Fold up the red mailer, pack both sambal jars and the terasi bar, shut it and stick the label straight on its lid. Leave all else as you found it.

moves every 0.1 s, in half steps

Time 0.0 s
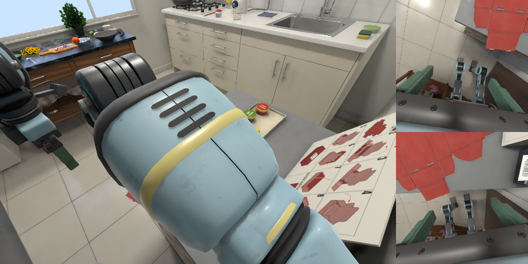C544 R476582293500600500580500440110e523543234 L412585318501600500580499440110e349548360

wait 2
B500501499
B500503497
B499505496
B499506495
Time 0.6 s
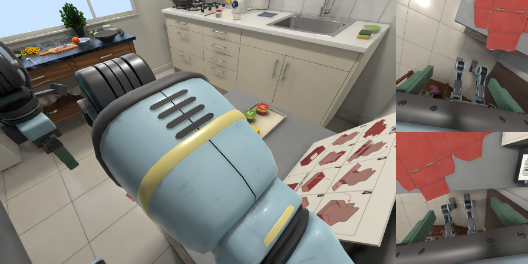C544 R476582293500600500580500440110e522543234 L412585318501600500579499439110e349548361

B499507494
B499508492
B499509491
B499511490
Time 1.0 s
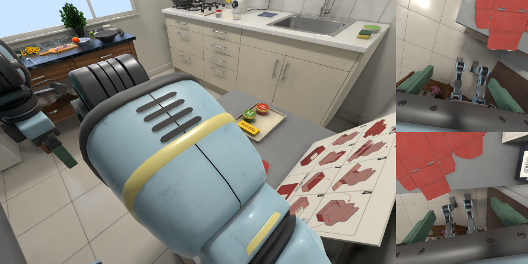C544 R474582293500600500578500438110e519543233 L410585319501600500578499437110e349548364

B499512489
B499513488
B499515487
B499516485
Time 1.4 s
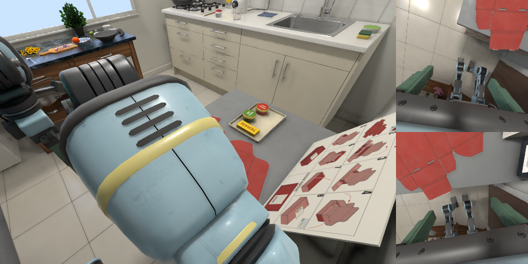C544 R472582293500600500576500435110e514543231 L409585322501600500576499435110e349548369

B498517484
B498518483
B498520482
B498521481
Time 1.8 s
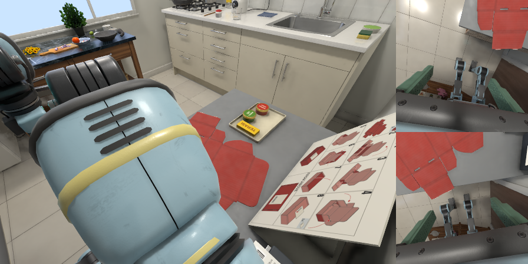C544 R468582293500600500573500431110e508543229 L407585325501600500572499431110e349548375

B498522480
B498523479
B498525478
B498526477
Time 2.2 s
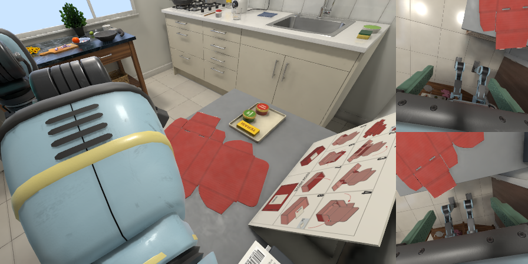C544 R464582293500600500568500427110e499543227 L404585329501600500568499426110e350548383

B498526476
B498527474
B498529473
B497530473
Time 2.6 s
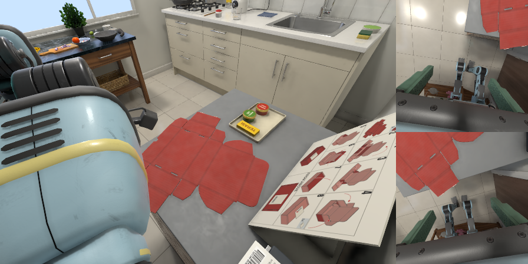C544 R458582294500600500562500422110e488543225 L402585334501600500562499421110e352548392

B497530473
B498531472
B498532470
B497533469
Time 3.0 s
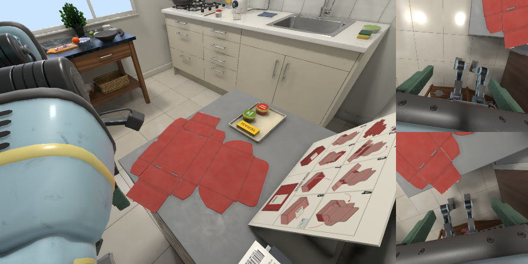C544 R452582296500600500555500417110e476543224 L400585341501600500555499416110e355548402

B497534469
B497535469
B497536468
B497536467
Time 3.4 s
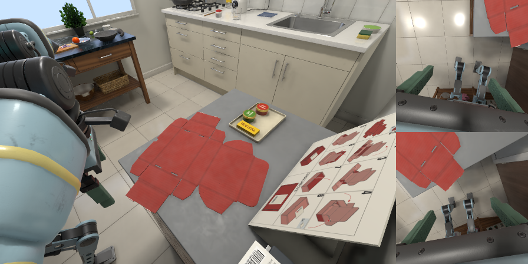C544 R445582298500600500547500412110e462543225 L397585348501600500546499411110e359548413

B498537466
B498537466
B497538465
B497538465
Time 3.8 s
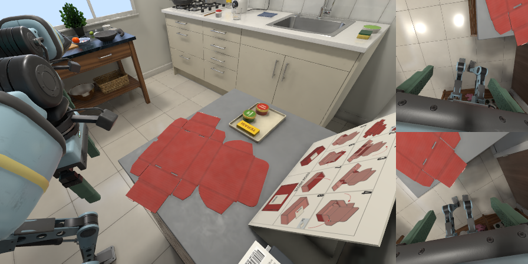C544 R439582301500600500537500407110e448543226 L396585356501600499537499407110e365548425

B497539464
B497539464
B497540464
B497540464
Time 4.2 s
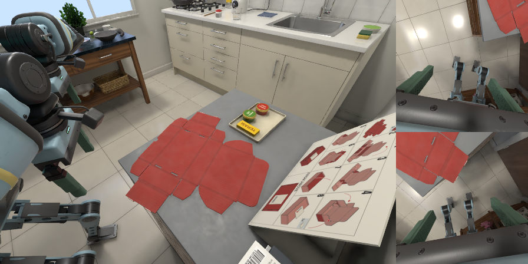C544 R432582305500600500527500404110e433543230 L396585364501600499526499403110e372548436

B497540463
B497541462
B497541462
B497541463
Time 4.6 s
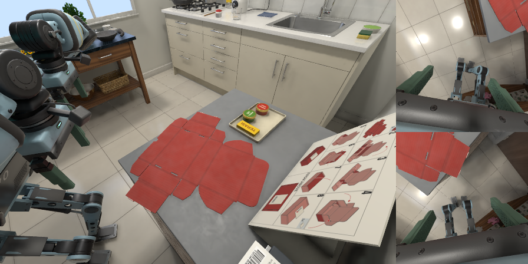C544 R425582310500600500516500401110e418543235 L396585372500600499515499401110e381548447

B497541463
B497541462
B497541462
B497541462
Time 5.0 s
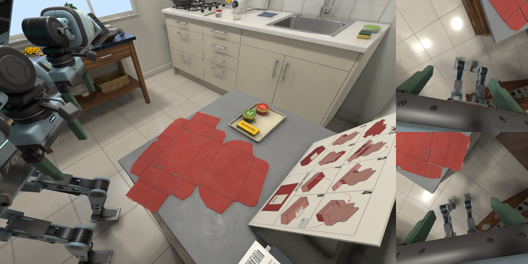C544 R419582315500600500504500400110e403543242 L398585381500600499503499400110e391548457

B497542462
B497542463
B497541463
B497540463
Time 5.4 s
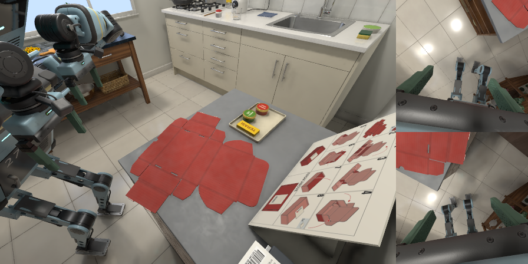C544 R414582322500600500493500400110e390543251 L400585390500600499492499400110e402548466

B497540463
B497540463
B497540463
B497540464
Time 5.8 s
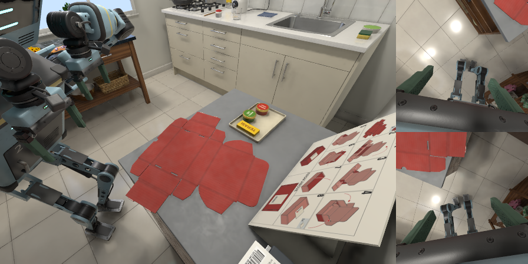C544 R410582328500600500481500402110e377543261 L403585397500600499481499402110e414548472

B497539464
B497539465
B497538465
B497538465
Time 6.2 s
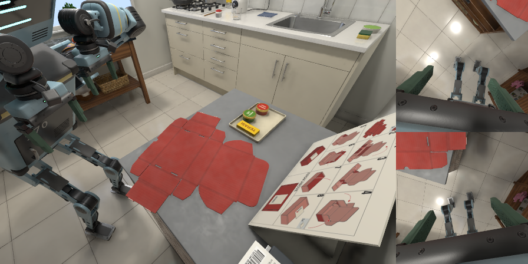C544 R406582335500600500471500404110e367543271 L407585405500600499470499405110e426548478

B497537466
B498536467
B498536467
B497535468
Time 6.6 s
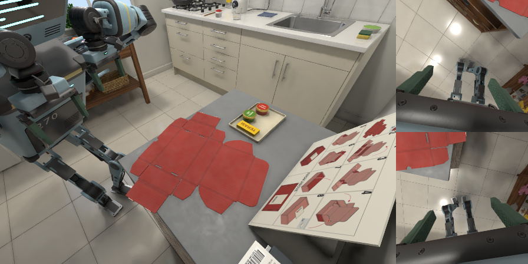C544 R404582342500600500461500408110e358543283 L412585411500600499461499408110e439548482

B497534469
B497534469
B497533470
B498532471
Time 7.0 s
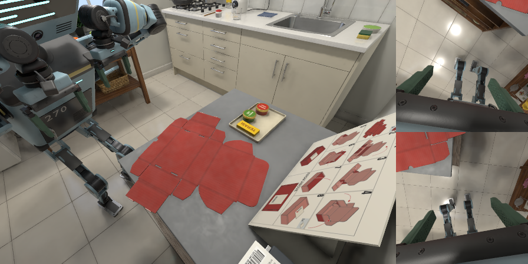C544 R402582349500600500453500412110e350543294 L416585416500600499452499412110e450548485

B498531472
B497530472
B497529473
B498528474
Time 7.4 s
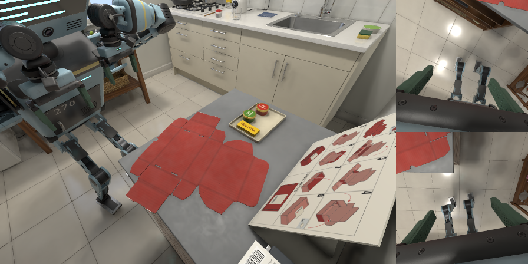C544 R401582355500600500445500416110e345543304 L421585421500600499445499417110e460548486

B498527475
B498526476
B498525478
B498524479
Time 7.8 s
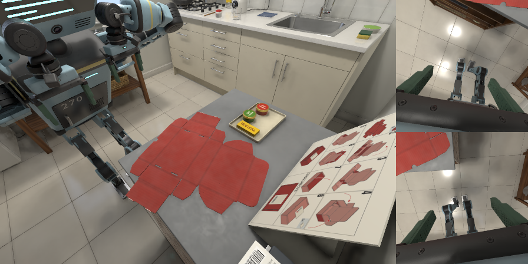C544 R400582360500600500439500421110e341543314 L426585424500600499439499421110e469548486

B498523479
B498522480
B498520481
B498519482
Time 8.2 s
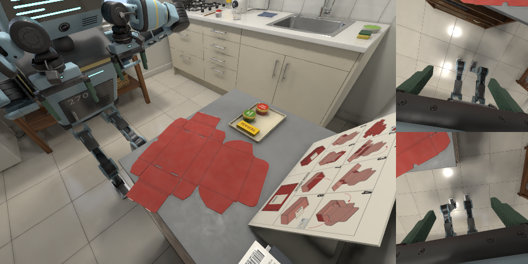C544 R400582364500600500435500424110e338543322 L429585427500600499434499425110e477548486

B498518484
B498517485
B499515486
B499514487
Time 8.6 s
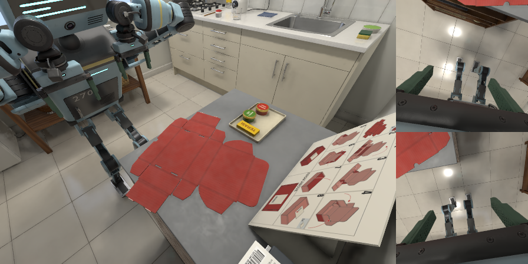C544 R400582368500600500431499428110e336543328 L432585429500600499431499428110e482548486

B499513488
B499512489
B499510490
B499509492
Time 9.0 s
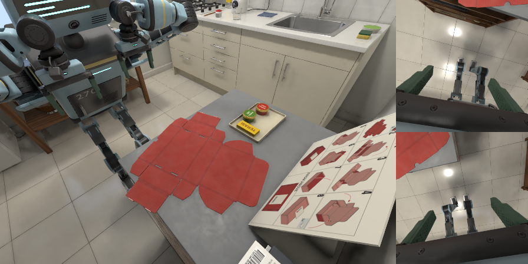C544 R400582370500600500429499430110e335543333 L435585430500600499428499430110e486548485

B499508493
B499506494
B499505496
B500504497
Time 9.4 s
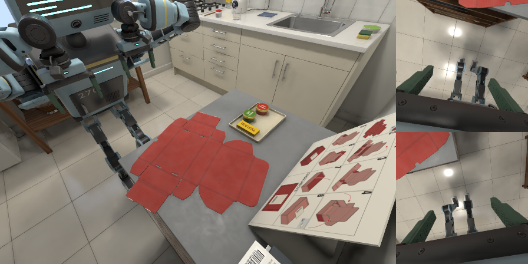C544 R400582371500600500427500431110e334543335 L436585431500600499427499432110e489548485

hold
hold
hold
hold
